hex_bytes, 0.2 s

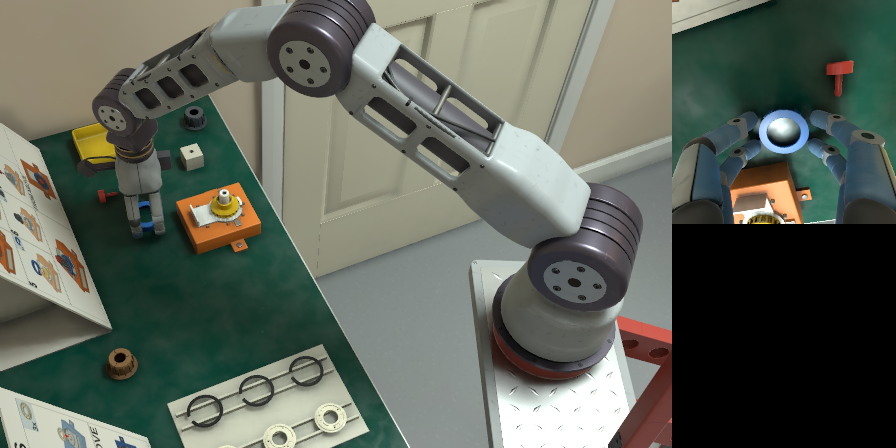R -253 1149 958, 1 100 0, -24 0 97, 58, tips 18 -37 147, 18 37 147, -18 37 146, -18 -36 146. Camera 1165, 5 77 64, 100 -6 0

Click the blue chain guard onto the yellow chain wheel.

8008008008008008009068008238008007F28008007E280080081E7FF
